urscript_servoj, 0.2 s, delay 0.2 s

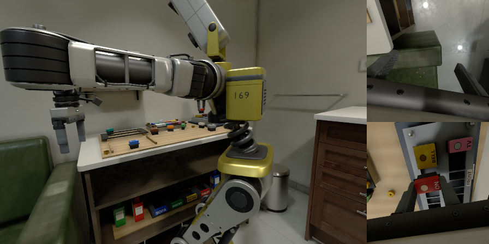R joints 88 80 -81 63 -94 96 6, 389 -615 935, 0 0 -100, -39 -92 0, 43. L joints 104 74 -101 107 -86 91 -107, 403 364 927, 0 0 -100, -65 76 0, 110. Torso joints 357. Base. Camera -172 624 1075, 50 -84 -18, -86 -51 -4
servoj([1.5386, 1.3991, -1.4089, 1.1060, -1.6342, 1.6823, 0.0987]) # right
rq_move(156) # right
servoj([1.8087, 1.2898, -1.7687, 1.8652, -1.4988, 1.5820, -1.8632]) # left
rq_move(0) # left
set_torso([0.357])
set_base([0.000, 0.000, 0.0000])

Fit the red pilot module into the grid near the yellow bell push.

servoj([1.5101, 1.4007, -1.4165, 1.0990, -1.6228, 1.6489, 0.1557]) # right
rq_move(179) # right
set_base([0.000, 0.000, -0.0001])
